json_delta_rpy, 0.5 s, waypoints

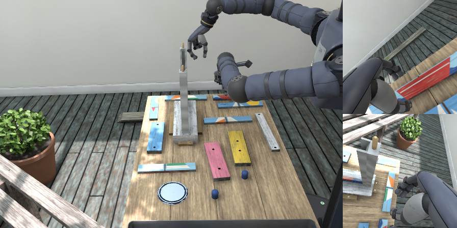R 573 -228 241, -22 17 -96, 96 -12 -24, 30, tips 15 24 125, 23 69 125, 6 69 125, -10 40 66, -22 39 60. L 454 -275 52, 0 0 -100, -19 98 0, 55, tips 15 -12 125, 24 -81 126, 6 -81 125, -10 -40 67, -21 -39 59. Base. Camera 328 1102 779, 24 -81 -53, -97 -25 -5

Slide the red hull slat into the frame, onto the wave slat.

{"right": {"position": {"x": 0.0, "y": 0.8, "z": 0.2}, "thumb": {"thumb_x": -0.4, "thumb_y": -0.2, "thumb_z": -0.5}, "index": {"index_x": 0.0, "index_y": -0.4, "index_z": 0.0}, "middle": {"middle_x": 0.0, "middle_y": -0.1, "middle_z": -0.1}, "ring": {"ring_x": 0.0, "ring_y": 0.0, "ring_z": 0.1}, "little": {"little_x": 0.2, "little_y": 0.0, "little_z": 0.0}}, "left": {"position": {"x": 1.1, "y": -1.3, "z": -16.6}, "rotation": {"roll": -0.1, "pitch": -0.2, "yaw": -0.1}, "thumb": {"thumb_x": 0.1, "thumb_y": 0.3, "thumb_z": 0.0}, "index": {"index_x": 0.0, "index_y": 0.1, "index_z": 0.0}, "middle": {"middle_x": 0.0, "middle_y": -0.2, "middle_z": 0.0}, "ring": {"ring_x": 0.0, "ring_y": 0.0, "ring_z": -1.0}, "little": {"little_x": -0.4, "little_y": 0.0, "little_z": -0.7}}}
